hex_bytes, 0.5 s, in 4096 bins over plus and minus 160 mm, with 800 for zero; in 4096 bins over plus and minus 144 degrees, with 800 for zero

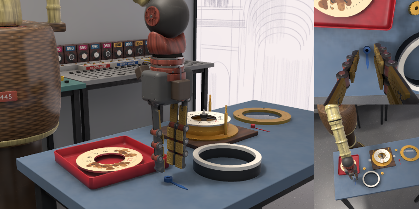R 18 286 734, 0 100 0, 76 0 65, 30. Camera 334, 0 23 97, 100 1 0

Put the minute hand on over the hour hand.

7FE8049287FE7FC800FF0
